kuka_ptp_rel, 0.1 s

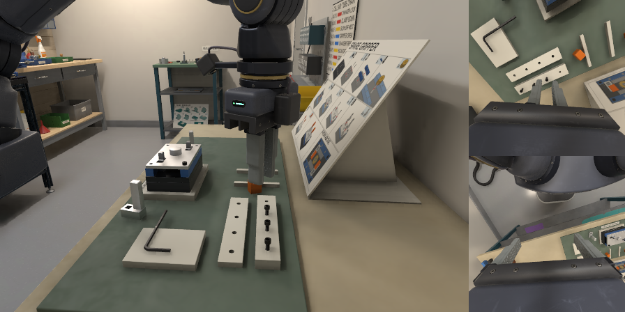R joints -48 -4 -9 113 -16 84 43, 274 -121 320, 0 0 -100, 0 100 0, 110. L joints 2 56 12 65 -33 66 2, 607 177 92, -1 0 -100, 31 95 0, 20. Torso joints 535. Base. Camera 693 -208 266, -29 89 -36, 95 31 -1

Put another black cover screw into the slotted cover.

L: PTP_REL {A1 -0.11, A2 0.80, A3 -0.45, A4 -0.63, A5 0.35, A6 -0.36, A7 1.81}
